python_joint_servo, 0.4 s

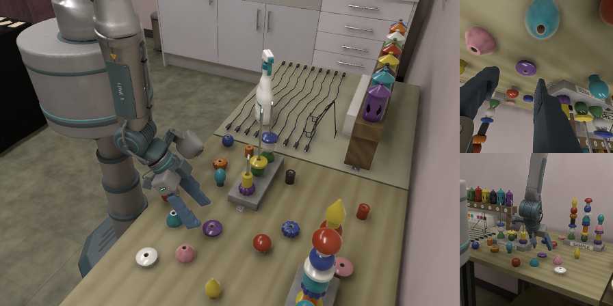R joints 34 71 117 -47 -41 -4, 486 -170 72, 55 20 -81, -26 96 6, 64. Torso joints 412. Base. Camera 829 -688 731, -36 69 -62, 89 46 0
arm.servo_j([0.601, 1.240, 2.038, -0.814, -0.708, -0.070])
arm.gripper.move(0.064)
torso.move(0.412)
base.move(0.000, 0.000, 0.000)

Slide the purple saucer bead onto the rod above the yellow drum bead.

arm.servo_j([0.581, 1.277, 1.991, -0.801, -0.704, -0.058])
